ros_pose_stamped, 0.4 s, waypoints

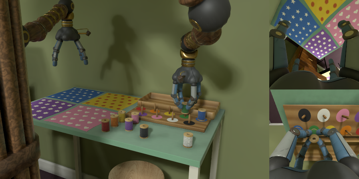R 686 -315 857, 0 0 -100, 71 70 0, 28, tips 0 -23 178, 24 0 179, -1 24 178, -25 0 179. L 662 334 1017, 0 0 -100, 0 -100 0, 195, tips 0 110 179, 110 0 179, 0 -110 179, -110 0 179. Base. Camera -404 -599 1232, 86 43 -27, 45 -89 0
right_pose: {position: {x: 0.6857, y: -0.3153, z: 0.8565}, orientation: {x: -0.384, y: -0.923, z: -0.001, w: 0.002}}
right_gripper: {position: 0.0278}
right_thumb: {thumb_x: 0.0000, thumb_y: -0.0232, thumb_z: 0.1784}
right_index: {index_x: 0.0236, index_y: -0.0001, index_z: 0.1789}
right_middle: {middle_x: -0.0005, middle_y: 0.0242, middle_z: 0.1783}
right_ring: {ring_x: -0.0249, ring_y: 0.0001, ring_z: 0.1785}
left_pose: {position: {x: 0.6616, y: 0.3340, z: 1.0166}, orientation: {x: -1.000, y: 0.000, z: 0.001, w: 0.001}}
left_gripper: {position: 0.1954}
left_thumb: {thumb_x: 0.0000, thumb_y: 0.1098, thumb_z: 0.1788}
left_index: {index_x: 0.1097, index_y: 0.0000, index_z: 0.1789}
left_middle: {middle_x: 0.0000, middle_y: -0.1098, middle_z: 0.1788}
left_ring: {ring_x: -0.1098, ring_y: 0.0000, ring_z: 0.1788}
base: {forward: 0.0000, left: 0.0000, turn_left: 0.000}

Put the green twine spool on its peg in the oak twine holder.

right_pose: {position: {x: 0.6856, y: -0.3146, z: 0.8460}, orientation: {x: -0.384, y: -0.923, z: -0.001, w: 0.001}}
right_gripper: {position: 0.0132}
right_thumb: {thumb_x: 0.0000, thumb_y: -0.0114, thumb_z: 0.1722}
right_index: {index_x: 0.0054, index_y: 0.0003, index_z: 0.1696}
right_middle: {middle_x: 0.0005, middle_y: 0.0074, middle_z: 0.1694}
right_ring: {ring_x: -0.0073, ring_y: 0.0001, ring_z: 0.1698}
left_pose: {position: {x: 0.6615, y: 0.3339, z: 1.0166}, orientation: {x: -1.000, y: 0.000, z: 0.001, w: 0.000}}
base: {forward: 0.0001, left: 0.0000, turn_left: 0.000}
